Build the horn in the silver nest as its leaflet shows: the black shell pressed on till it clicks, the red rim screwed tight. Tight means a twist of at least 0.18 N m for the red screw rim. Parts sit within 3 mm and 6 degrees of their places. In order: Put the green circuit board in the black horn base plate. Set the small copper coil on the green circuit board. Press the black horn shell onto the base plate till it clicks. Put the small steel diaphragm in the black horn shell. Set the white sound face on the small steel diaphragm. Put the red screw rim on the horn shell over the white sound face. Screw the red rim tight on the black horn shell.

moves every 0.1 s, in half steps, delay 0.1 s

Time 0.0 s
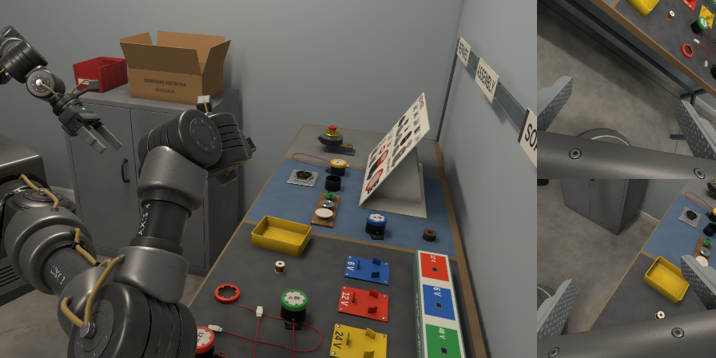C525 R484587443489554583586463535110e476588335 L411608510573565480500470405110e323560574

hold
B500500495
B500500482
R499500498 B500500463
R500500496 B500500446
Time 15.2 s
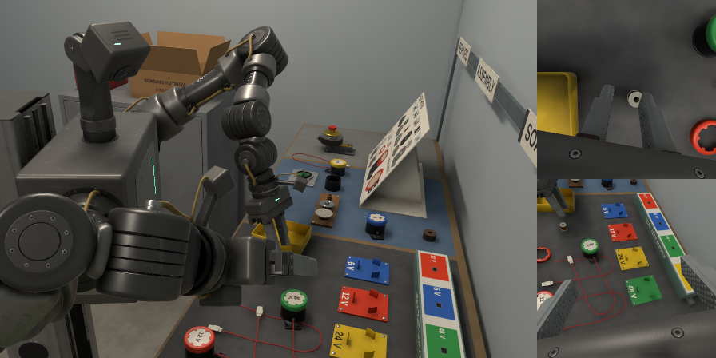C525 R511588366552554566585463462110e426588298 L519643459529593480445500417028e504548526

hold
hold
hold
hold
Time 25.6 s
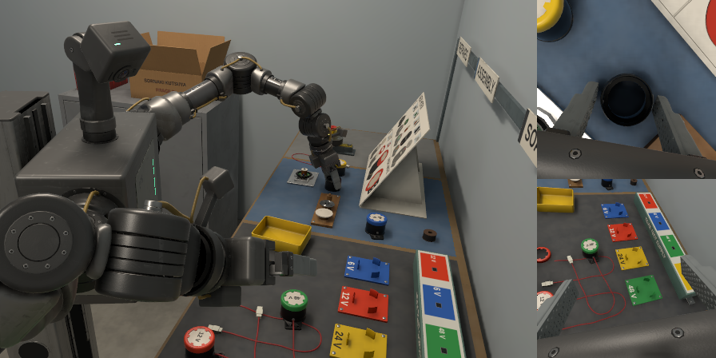C525 R511588366552554566585463462110e426588298 L563654569536592513533500406053e487574588

hold
L500500500500500500494
hold
hold
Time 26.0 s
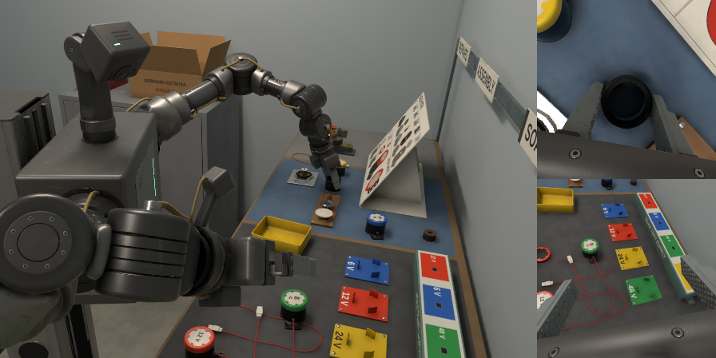C525 R511588366552554566585463462110e426588298 L564655569536592513533500406048e487574588

hold
L498476501500500500494
L496448501
L488418507499498498500
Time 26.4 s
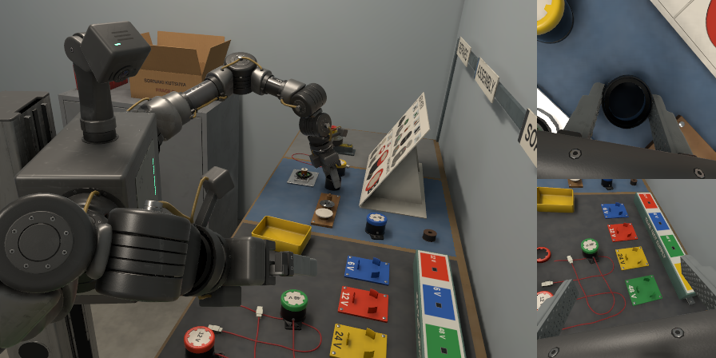C525 R511588366552554566585463462110e427588298 L563650569536592513533500406047e486572588

L471410520500494500500
L444434544500486500500
L419468562501480502500
L407500574501478502500
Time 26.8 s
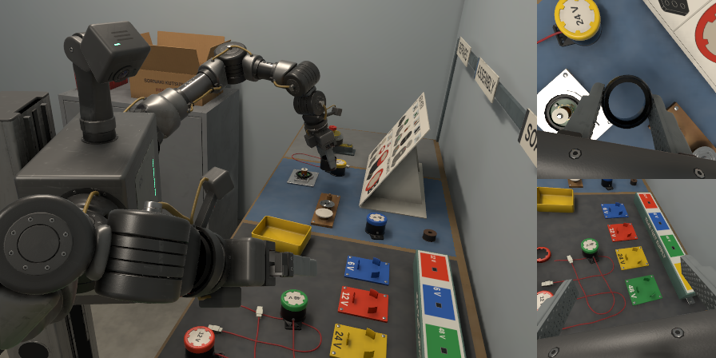C525 R511588366552554566585463462110e427588298 L554638576536592515540500408047e477567593

L412512570500480500500e425516554
L438526549500486500500e446518539
L467534524
L490528508
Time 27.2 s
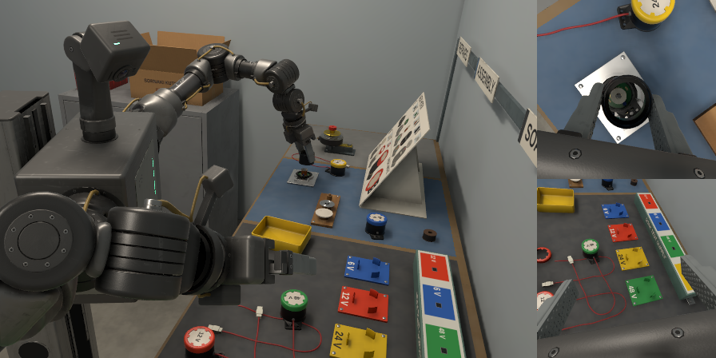C525 R511587366552554566585463462110e426588298 L541643586534592519549500413047e466570601

hold
hold
hold
hold
